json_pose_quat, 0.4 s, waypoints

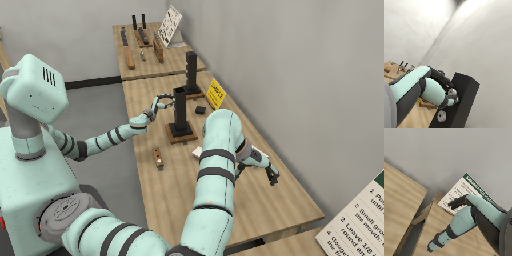R 492 -384 333, 0 0 -100, 77 -64 0, 81, tips 13 -10 103, 18 89 104, 3 90 105. L 664 231 210, 93 -37 0, -34 -84 -42, 18, tips 13 -23 105, 18 -53 105, 3 -54 105. Base. Camera 85 -630 850, 50 61 -61, 78 -63 1
{"right": {"position": [0.492, -0.384, 0.333], "rotation": [0.001, 0.906, 0.423, 0.002], "gripper": 0.081, "thumb": [0.013, -0.010, 0.103], "index": [0.018, 0.089, 0.104], "middle": [0.003, 0.090, 0.105]}, "left": {"position": [0.664, 0.231, 0.210], "rotation": [0.019, -0.648, 0.281, -0.707], "gripper": 0.018, "thumb": [0.013, -0.023, 0.105], "index": [0.018, -0.053, 0.105], "middle": [0.003, -0.054, 0.105]}, "base": [0.000, 0.000, 0.000]}

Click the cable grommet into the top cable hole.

{"right": {"position": [0.491, -0.384, 0.334]}, "left": {"position": [0.661, 0.233, 0.210], "rotation": [0.018, -0.648, 0.284, -0.707], "gripper": 0.027, "thumb": [0.013, -0.018, 0.105], "index": [0.018, -0.058, 0.105], "middle": [0.003, -0.058, 0.105]}, "base": [0.000, 0.000, -0.001]}
